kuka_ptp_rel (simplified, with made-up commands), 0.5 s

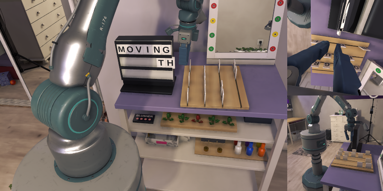R joints 1 35 95 6 51 67, 606 13 155, -2 8 -100, 95 32 0, 18. Torso joints 162. Camera -179 -437 638, 60 54 -58, 61 -79 -11

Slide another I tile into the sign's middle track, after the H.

PTP_REL {A1 3.09, A2 -2.08, A3 4.18, A4 0.43, A5 -3.34, A6 16.08}
